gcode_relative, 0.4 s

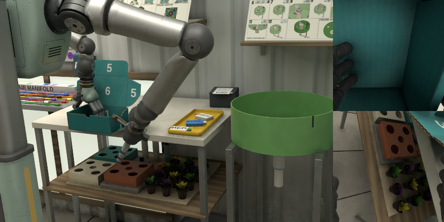R 321 -201 812, 52 55 -65, 82 -13 55, 126, tips 0 -76 145, 23 72 147, 0 74 147, -23 74 147. L 455 87 845, 0 9 -100, 0 100 9, 88, tips 0 53 145, 23 -53 146, 0 -52 146, -23 -49 146. Base. Camera -975 -1035 1371, 85 44 -28, 44 -89 -6

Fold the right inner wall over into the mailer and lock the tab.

T1 G91 G1 X-0.2 Y-0.1 Z1.1 A0.6 B0.4 C0.3 S126.1
T1 M100 (index) 0.0 2.0 -0.2
T2 G91 G1 X0.0 Y0.0 Z0.0 A0.0 B0.0 C0.0 S94.7
T2 M100 (index) 0.0 1.2 1.7
T2 M100 (middle) 0.0 0.3 1.5
T2 M100 (ring) 0.0 -1.9 0.1
